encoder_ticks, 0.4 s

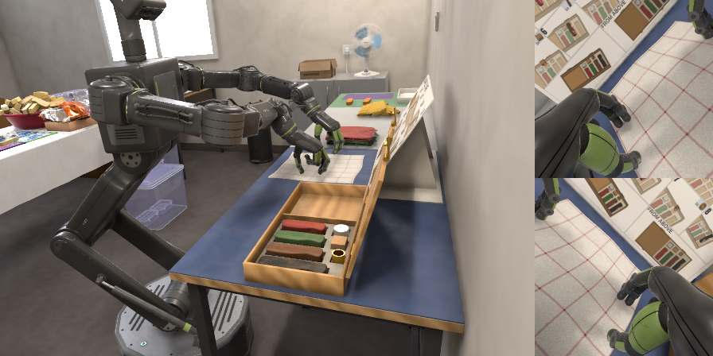R joints 80 19 -95 97 42 -78 88, 524 0 29, 1 3 -100, 100 -3 1, 42, tips 15 18 124, 24 75 125, 7 75 125, -10 40 66, -22 39 59. L joints 77 48 -88 89 71 -45 18, 580 202 28, 1 -1 -100, -88 48 -2, 42, tips 15 -18 124, 24 -76 125, 6 -75 125, -10 -40 66, -21 -39 60. Torso joints 337. Base. Camera 563 -1076 446, -15 91 -37, 99 13 -9
2960,2260,972,3154,2525,1161,3048,42,15,18,124,24,75,125,7,75,125,-10,40,66,-22,39,59,2928,2599,1043,3064,2854,1533,2248,42,15,-18,124,24,-76,125,6,-75,125,-10,-40,66,-21,-39,60,337,0,0,2048

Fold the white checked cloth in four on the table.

2950,2259,968,3138,2516,1176,3043,42,15,18,124,24,75,125,7,75,125,-10,40,65,-21,39,59,2914,2587,1042,3044,2849,1548,2243,42,15,-18,125,24,-76,126,6,-75,125,-10,-40,66,-21,-39,59,337,0,0,2048
